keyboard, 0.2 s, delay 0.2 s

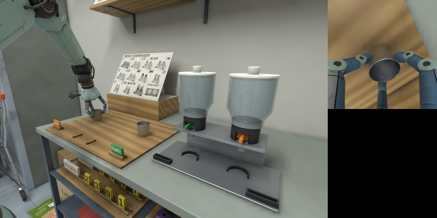R -366 258 860, 7 97 24, 26 -25 93, 49, tips 0 -31 146, 29 17 146, -28 16 146. Base. Camera 311, 0 26 96, 100 0 0

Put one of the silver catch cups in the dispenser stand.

> d22 r9 s26 e1 x15
